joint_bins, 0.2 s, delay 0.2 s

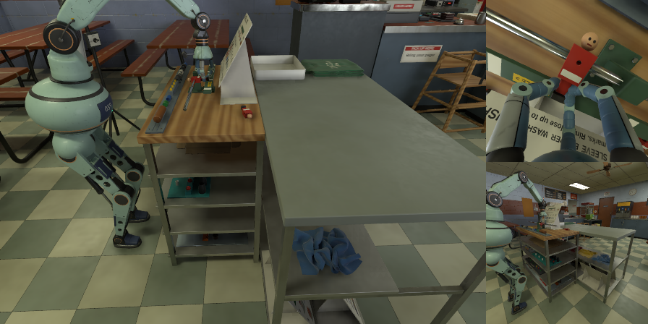R joints -18 38 90 -13 49 -58, 514 144 910, 0 -13 -99, 9 99 -13, 11, tips 0 -21 146, 5 8 141, -5 8 141. Torso joints 286. Base. Camera 645 -1222 1332, 3 83 -56, 100 -4 0

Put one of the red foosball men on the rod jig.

127 129 126 128 129 129 0 128 128 128 128 128 128 128 128 128 128 128 128 128
